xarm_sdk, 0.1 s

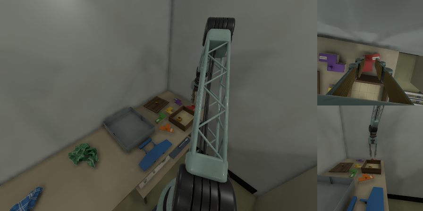R 478 -816 876, 1 -7 -100, -100 -4 0, 41. Base. Camera 40 150 1662, 54 -54 -64, -70 -71 0
arm.set_servo_cartesian([478.3, -815.6, 875.9, -179.9, -4.3, -87.6])
arm.set_gripper_position(197)
base.move(0.0, 0.0, 0.0)

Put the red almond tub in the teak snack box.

arm.set_servo_cartesian([488.9, -813.4, 868.9, -179.9, -4.3, -88.6])
arm.set_gripper_position(194)
